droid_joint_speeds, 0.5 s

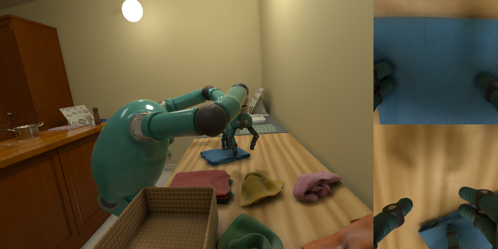R joints 108 76 -57 114 100 -99 -107, 477 -212 873, 0 1 -100, -99 16 1, 55, tips 0 -37 145, 12 35 147, -12 35 147. L joints 133 37 -91 98 -77 77 7, 456 -45 803, -1 0 -100, 17 -98 0, 100, tips 0 59 145, 12 -58 146, -12 -58 146. Torso joints 321. Base. Camera 256 -1035 1156, 0 98 -18, 99 -2 -12

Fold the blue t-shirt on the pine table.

[0.02, -0.08, -0.01, -0.14, -0.04, -0.03, -0.07, 0.56, 0.000, 0.000, 0.000, 0.000, 0.000, 0.000, 0.000, 0.000, 0.000, -0.03, -0.01, 0.04, -0.01, -0.03, 0.05, -0.50, 0.20, 0.000, 0.000, 0.000, 0.000, 0.000, 0.002, 0.000, 0.000, 0.002, 0.000, 0.000, 0.000, 0.000]
